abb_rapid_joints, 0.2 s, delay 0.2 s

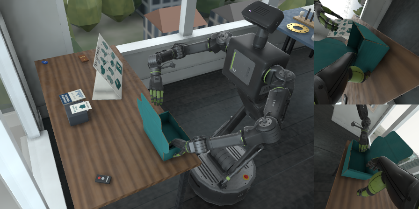R joints 50 44 -42 94 89 -70 -37, 511 -161 160, 6 14 -99, 34 93 15, 82, tips 15 -2 125, 21 95 125, 4 95 125, -12 96 121, -27 96 106. L joints 82 38 -115 76 -37 26 75, 570 142 28, 42 -8 -91, 8 100 -5, 4, tips 17 -44 123, 21 -63 125, 4 -63 124, -13 -64 121, -27 -66 109. Torso joints 441. Base. Camera 1064 841 1134, -36 -66 -66, -89 45 3
T_ROB_R: MoveAbsJ [50.1,44.4,-42.0,94.4,88.7,-70.0,-36.7], vmax, fine, tool0;
T_ROB_R: g_MoveTo 82.0;
T_ROB_R: Set_thumb [14.9,-1.7,124.5];
T_ROB_R: Set_index [21.1,95.3,125.3];
T_ROB_R: Set_middle [4.0,95.4,125.3];
T_ROB_R: Set_ring [-12.4,96.0,121.4];
T_ROB_R: Set_little [-27.5,96.3,106.5];
T_ROB_L: MoveAbsJ [82.2,38.3,-115.1,75.6,-37.0,25.9,75.2], vmax, fine, tool0;
T_ROB_L: g_MoveTo 3.9;
T_ROB_L: Set_thumb [16.5,-44.5,122.6];
T_ROB_L: Set_index [21.4,-63.2,125.1];
T_ROB_L: Set_middle [3.8,-63.5,124.1];
T_ROB_L: Set_ring [-12.5,-63.7,121.2];
T_ROB_L: Set_little [-27.2,-66.1,109.0];
Set_torso [440.6];
Set_base [0.0,0.0,0.0];

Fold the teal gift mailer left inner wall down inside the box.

T_ROB_R: g_MoveTo 81.9;
T_ROB_R: Set_thumb [14.7,-1.5,124.1];
T_ROB_R: Set_index [21.1,95.4,125.3];
T_ROB_R: Set_middle [4.0,94.9,125.2];
T_ROB_R: Set_ring [-12.3,96.2,121.4];
T_ROB_R: Set_little [-27.3,96.7,105.9];
T_ROB_L: MoveAbsJ [82.2,38.3,-115.0,75.3,-36.9,26.1,75.1], vmax, fine, tool0;
T_ROB_L: g_MoveTo 2.5;
T_ROB_L: Set_thumb [16.9,-43.3,122.5];
T_ROB_L: Set_index [21.6,-64.2,125.0];
T_ROB_L: Set_middle [3.8,-64.0,124.1];
T_ROB_L: Set_ring [-12.5,-64.2,121.2];
T_ROB_L: Set_little [-27.2,-67.6,109.0];
Set_base [0.2,0.0,0.0];
